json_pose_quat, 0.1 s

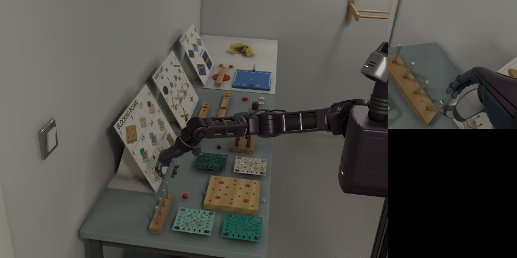R 676 -109 115, 1 0 -100, 97 25 1, 20, tips 12 23 105, 20 56 106, 5 56 105, -8 34 56, -18 33 50. Base. Camera 380 1260 991, 14 -89 -44, -99 -16 3
{"arm": {"position": [0.676, -0.109, 0.115], "rotation": [0.006, 0.612, 0.791, 0.004], "gripper": 0.020, "thumb": [0.012, 0.023, 0.105], "index": [0.020, 0.056, 0.106], "middle": [0.005, 0.056, 0.105], "ring": [-0.008, 0.034, 0.056], "little": [-0.018, 0.033, 0.050]}, "base": [0.000, 0.000, 0.000]}

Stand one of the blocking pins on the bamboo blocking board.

{"arm": {"position": [0.678, -0.107, 0.104], "ring": [-0.008, 0.034, 0.055], "little": [-0.018, 0.032, 0.049]}}
